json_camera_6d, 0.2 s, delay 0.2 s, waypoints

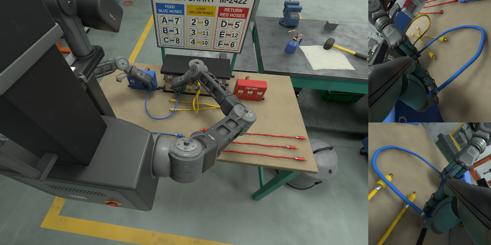R -31 -190 1091, 0 34 94, -100 -7 3, 9, tips 18 34 124, 25 57 126, 7 58 127, -10 43 56. L -222 -214 1104, 8 36 93, -97 -17 15, 9, tips 19 -34 124, 26 -57 126, 6 -59 126, -10 -43 56. Base. Camera 1652, 0 -58 -82
{"right": {"position": [-0.031, -0.190, 1.091], "rotation": [-0.075, 0.938, -0.339, -0.997, -0.070, 0.027], "gripper": 0.009, "thumb": [0.018, 0.034, 0.124], "index": [0.025, 0.057, 0.126], "middle": [0.007, 0.058, 0.127], "ring": [-0.010, 0.043, 0.056]}, "left": {"position": [-0.222, -0.214, 1.104], "rotation": [-0.212, 0.919, -0.332, -0.974, -0.171, 0.151], "gripper": 0.009, "thumb": [0.019, -0.034, 0.124], "index": [0.026, -0.057, 0.126], "middle": [0.006, -0.059, 0.126], "ring": [-0.010, -0.043, 0.056]}, "base": [0.000, 0.000, 0.000]}

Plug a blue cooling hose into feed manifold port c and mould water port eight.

{"right": {"position": [-0.023, -0.208, 1.097], "rotation": [-0.084, 0.953, -0.290, -0.996, -0.077, 0.035], "gripper": 0.000, "thumb": [0.022, 0.080, 0.097], "index": [0.019, 0.032, 0.114], "middle": [0.005, 0.033, 0.110], "ring": [-0.010, 0.042, 0.056]}, "left": {"position": [-0.224, -0.233, 1.111], "rotation": [-0.208, 0.934, -0.290, -0.975, -0.173, 0.141], "gripper": 0.000, "thumb": [0.022, -0.079, 0.097], "index": [0.019, -0.033, 0.113], "middle": [0.004, -0.035, 0.112], "ring": [-0.010, -0.043, 0.056]}, "base": [-0.001, 0.000, 0.000]}
